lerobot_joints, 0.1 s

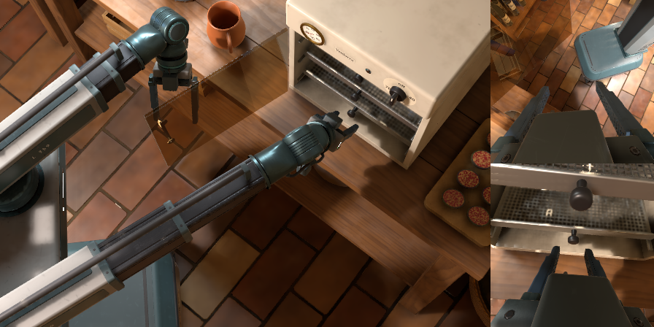R joints -26 139 158 16 -51 -24, 788 251 72, 47 47 -75, 71 -71 0, 42. L joints 36 34 34 22 -112 -133, 407 325 46, -10 -50 -86, -98 20 0, 80. Torso joints 612. Camera 586 -371 1606, -2 34 -94, 99 -10 -6
{"right_j1.pos": -26.3, "right_j2.pos": 139.3, "right_j3.pos": 157.8, "right_j4.pos": 15.9, "right_j5.pos": -50.9, "right_j6.pos": -24.3, "right_grip.pos": 52, "left_j1.pos": 35.7, "left_j2.pos": 34.0, "left_j3.pos": 34.0, "left_j4.pos": 22.1, "left_j5.pos": -112.1, "left_j6.pos": -133.1, "left_grip.pos": 100, "t1.pos": 612.0}

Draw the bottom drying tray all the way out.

{"right_j1.pos": -26.8, "right_j2.pos": 148.7, "right_j3.pos": 167.1, "right_j4.pos": 15.5, "right_j5.pos": -50.8, "right_j6.pos": -23.6, "right_grip.pos": 52, "left_j1.pos": 35.7, "left_j2.pos": 34.0, "left_j3.pos": 34.0, "left_j4.pos": 22.1, "left_j5.pos": -112.1, "left_j6.pos": -133.1, "left_grip.pos": 100, "t1.pos": 612.0}
